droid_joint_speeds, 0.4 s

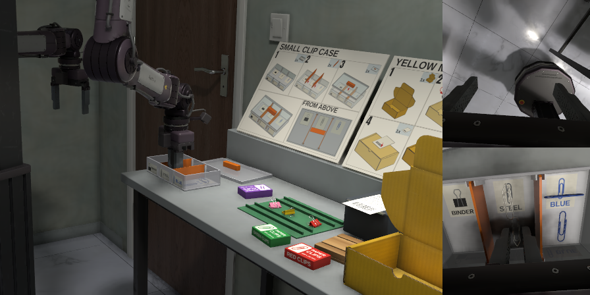R joints -13 2 -11 87 3 -74 34, 358 -166 820, 0 0 -100, -43 -90 0, 16. L joints -3 -1 9 96 -1 -93 -8, 432 279 932, 0 0 -100, 0 -100 0, 110. Torso joints 945. Base. Camera -912 -1031 1274, 84 48 -24, 50 -86 4

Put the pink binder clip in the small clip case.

[-0.15, 0.04, 0.05, 0.56, -0.04, -0.40, -0.09, 0.69, 0.00, 0.00, 0.00, 0.00, 0.00, 0.00, 0.00, 0.00, 0.000, 0.000, 0.000, 0.000]
